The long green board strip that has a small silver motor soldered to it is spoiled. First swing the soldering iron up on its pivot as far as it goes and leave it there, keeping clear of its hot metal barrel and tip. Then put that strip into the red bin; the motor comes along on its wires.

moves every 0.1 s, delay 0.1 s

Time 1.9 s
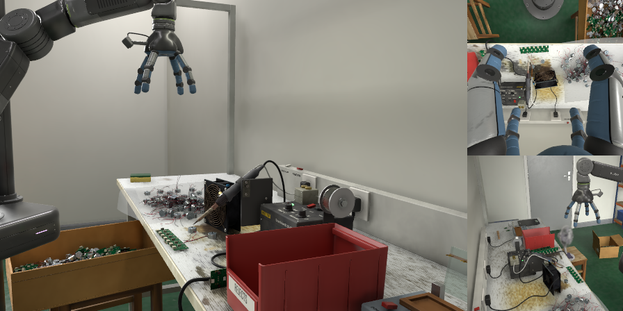C507 R451488522500600500538500592150t500414647i586500647m500586647r414500647e365455513

hold
R506503499500500499500t500506500i494500500m500494500r506500500
R515508498501500498500t500512500i489500500m500489500r511500500
R529516497502499495500t500511500i489500500m500489500r511500500
R542523496503499493500t500509499i490500499m500490499r510500499
R552529494503499491500t500506500i489500500m500489500r511500500e527513503
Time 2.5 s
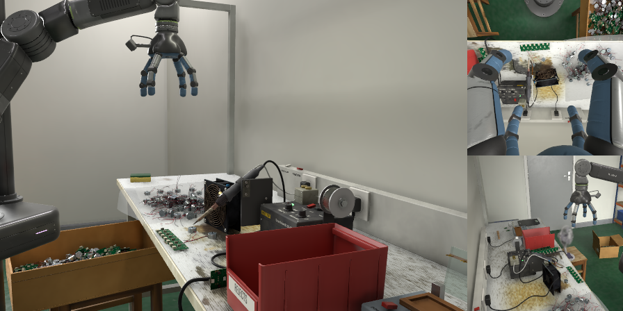C507 R455490522502600501538498592135t500425647i576500647m500576647r424500647e368456513

R557532494503500490500t500505500i489500500m500489500r511500500e531515502
R557534493503500490500t500505500i488500500m500488500r512500500e531516502
R556537494501500490500t500507500i489500500m500489500r511500500e530519503
R554540494499500490500t500508500i489500500m500489500r511500500
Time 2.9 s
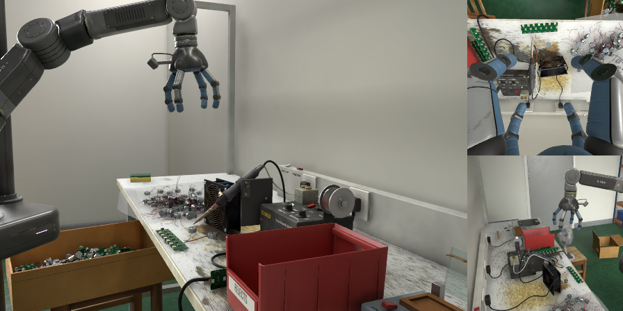C507 R473500520512599504537492593115t500432647i563500647m500563647r437500647e377461514

R551544495497501490500t500508500i488500500m500488500r512500500
R547544496496501491500t500508500i488500500m500488500r512500500
R542542497496501492500t500509500i488500500m500488500r512500500
R535536497496501493500t500509500i488500500m500488500r512500500
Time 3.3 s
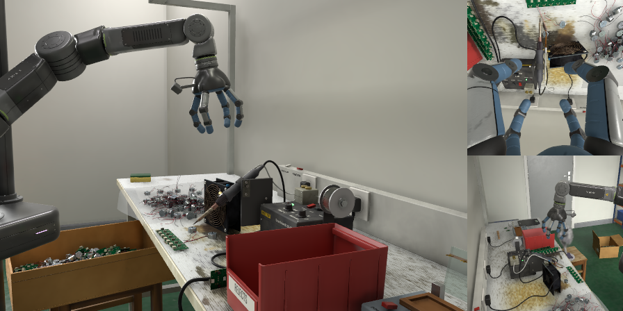C507 R490513519522598502536490593092t500441647i550500647m500550647r450500647e387469517

R527529497497501494500t500510500i488500500m500488500r512500500
R518520498497501496500t500512500i487500500m500487500r513500500
Rt500512500i487500500m500487500r513500500
Rt500512500i487500500m500487500r513500500
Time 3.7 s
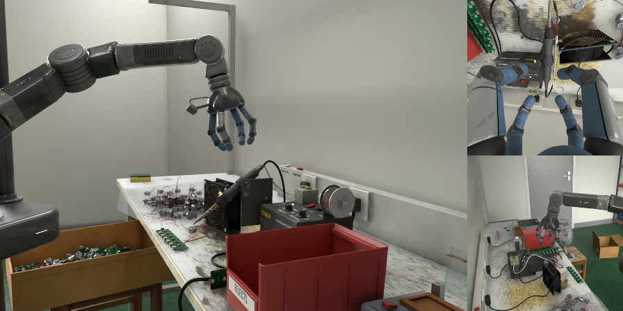C507 R500524518528596498537491593066t500453647i536500647m500536647r464500647e392476519

R501501500t500513500i487500500m500487500r513500500
Rt500513500i487500500m500487500r513500500
Rt500513499i489500499m500489499
Rt500513499i493500499m500493499r507500499
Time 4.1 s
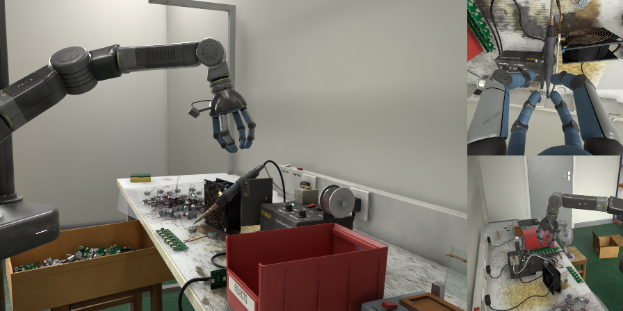C507 R501525517529596497537492593036t500469647i521500647m500521647r479500647e393477519

Rt500512500i496500499m500496499r505500499
Rt500501499i495500498m500495498r506500497
Rt500507496i484500493m500484493r516500492
Rt500503500i500500501m500499500r500500501
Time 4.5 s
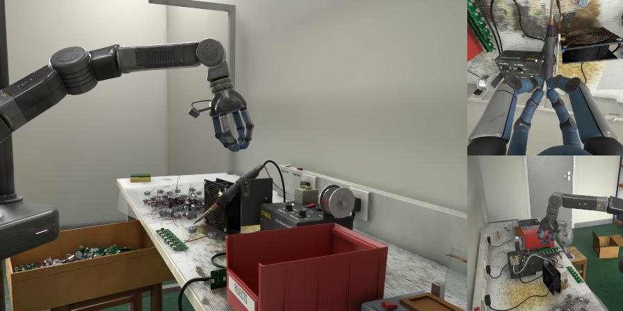C507 R501525518529596497537492593015t500483646i514500646m500514646r486500646e392477519

R501507505501501500500t500506499i495500498m500495498r505500498e501500500
R504517511501502500500t500511495i486501490m500485490r514501491e503505502
R509525512t500499501i504501501m500503501r496501501
R515529510t500499501i501501500m500499500r499501500
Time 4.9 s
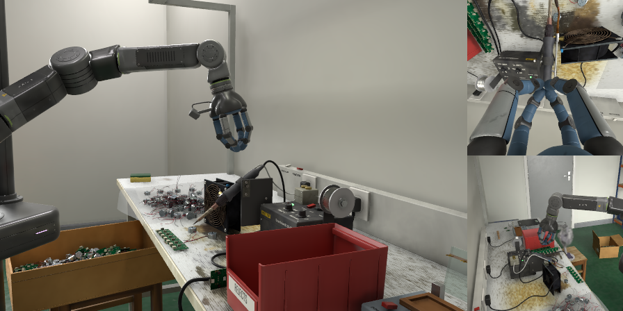C507 R502527519529596498538491592005t500488644i508499644m500509644r492499644e393477519

R517526505i501501501m500500501r499501501
R516523503t500503499i494501498m500493497r506501498
R513519502t500498501i504501502m500503501r496501502
R512516502t500499501m500504501
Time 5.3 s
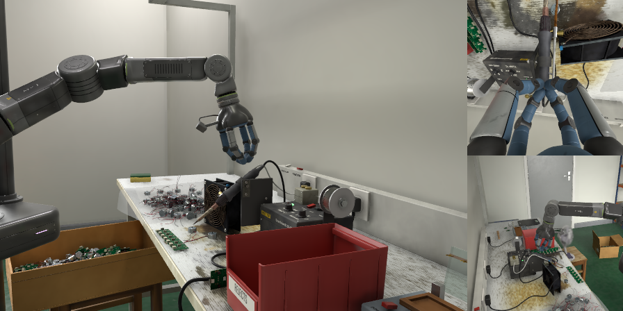C507 R507535521529596497539491592006t500487645i509499645m500510645r491499644e397482520

R511514503
R511512503i502500501m500502501
R511514504
R510517505r493502504
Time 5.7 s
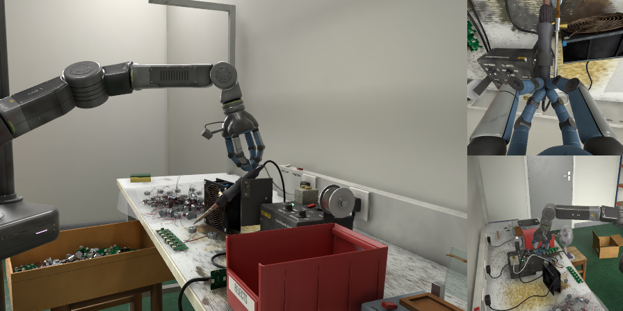C507 R510539522529596497539491592011t500486646i513500646m500513646r492498643e401486519

R508518504r491503506
R507519504r489503506
R506520503t500502499i495500498m500495498r497501502
R505520503t500505498i491499496m500491496r507500496
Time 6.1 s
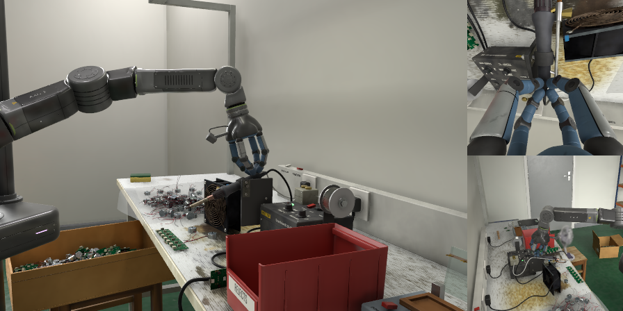C507 R513542523529596497539491592011t500486646i514501646m500514647r486500647e404489518

R503519502t500506498i489499495m500490495r511500494
R502518502t500506498i489498495m500492496r509500495
Ri490498495m500493496r507500496
R500513503i492498496m501494497r506500497
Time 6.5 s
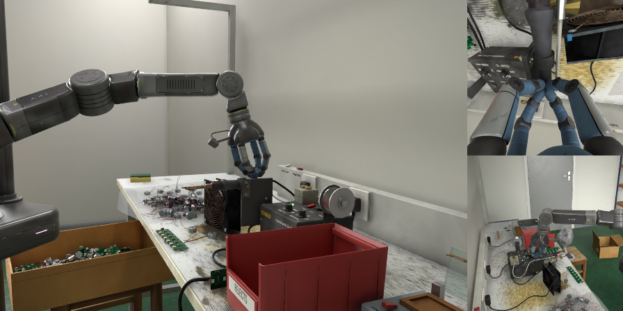C507 R514545523529596497539491592003t500489644i510502645m499508644r490500644e405491518

Ri493498497m501495497r505501497
Rt500502500i494498498m501496498r505501498
Rt500501500i495498498r504501498
Rm501497498
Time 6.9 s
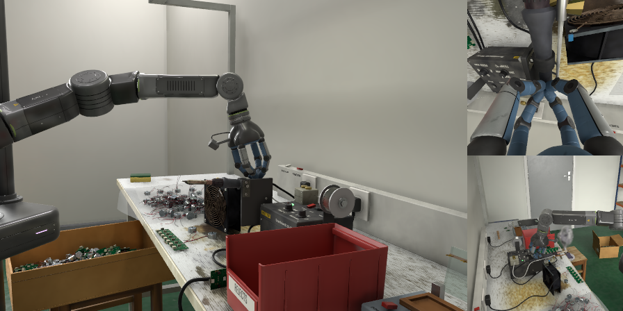C507 R514546523530595497539491592001t500490644i509502644m499508644r490499644e405491518

Ri496498498m501498499r504501498
R499511503i497499498r503500498
R499513503t500500501r503500499
R499515503
R499517503t500501500i496498498m501496498r504500498e500502501
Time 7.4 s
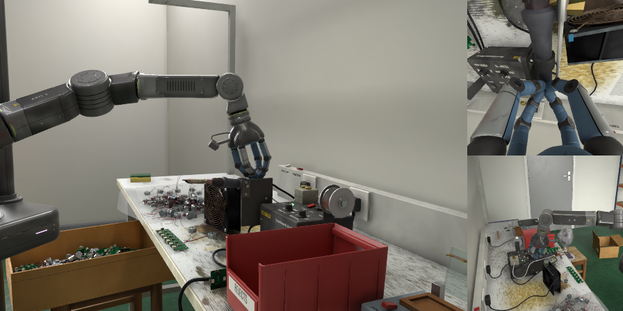C507 R514546523530595497539491592002t500491644i509502644m499508644r490500644e405491518

R499517503
R499518503
R498520504i496498499r505500498
R498522504t500501501i495498498m501494497r506500497
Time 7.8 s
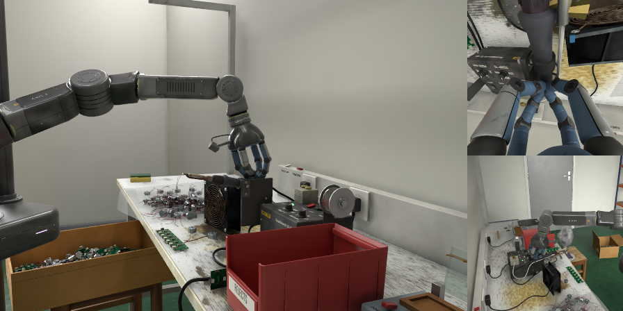C507 R514547522530595497538491592001t500492642i508502643m499509644r489500644e404491518

R500500500500500500500t500501501i493498498m502492496r508500496
Rt500501501
hold
Rt500502499i493499496r508500496
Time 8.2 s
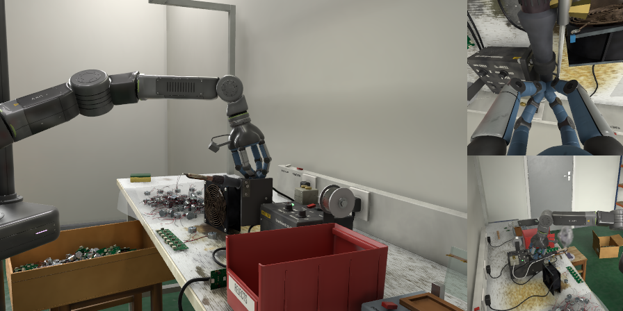C507 R514547523530595496538491592000t500492643i508501644m498509644r490500645e404491518

Rr509500496
R500502500t500503499
R500498500t500500501i497499499m501496498r504500498
R500489501t500498501i499499500m501499499r502500499
R498476501t500498501i500499500m501500500r501500499
R495459503501499499500t500496502i505499502m501505502r497500502
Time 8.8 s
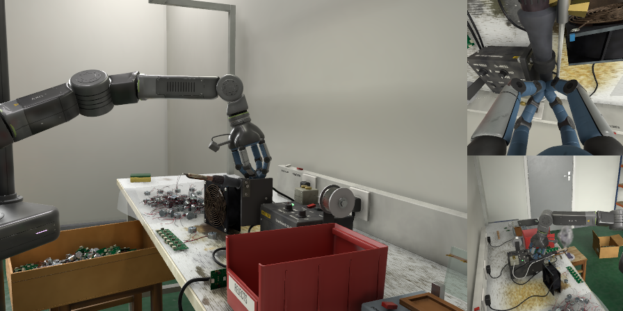C507 R515546523530595496538491592002t500491644i509501645m499509645r489500645e404491518

R492453504e495479492
R493465503e496482492
R496481501
hold
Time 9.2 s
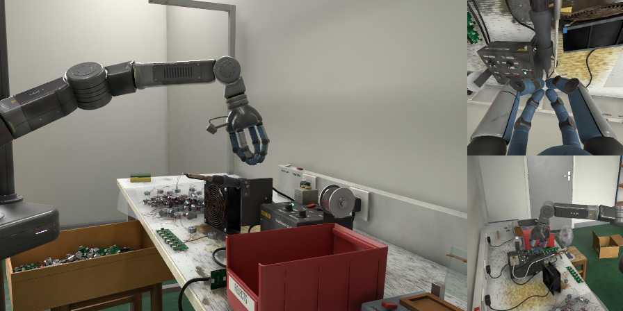C507 R513533524531595498538490592010t500487646i513500646m500513646r487499647e403486516

hold
hold
hold
Re500496497
Re500492494
